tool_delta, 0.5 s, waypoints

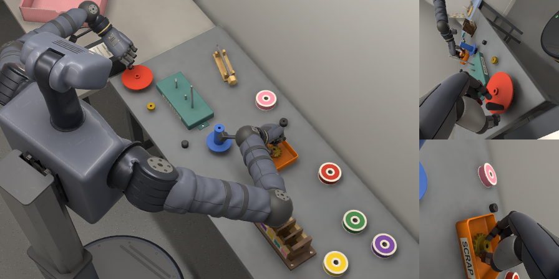R 205 1699 1059, 38 92 -13, 33 -1 94, 9, tips 15 30 124, 15 63 125, 7 45 63, -10 43 56, -22 42 51. L -284 1666 1391, 33 93 13, -58 9 81, 17, tips 15 -24 125, 15 -70 126, 7 -44 74, -10 -40 66, -21 -39 60. Base. Camera 1732, 0 84 54, 100 0 0

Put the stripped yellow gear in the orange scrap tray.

R500500500500500500504t500497500i500504500m500500500r500500500l501500500 L500500500499500501501t500501500i500500500m500500499r500500499l500500500 B500500500
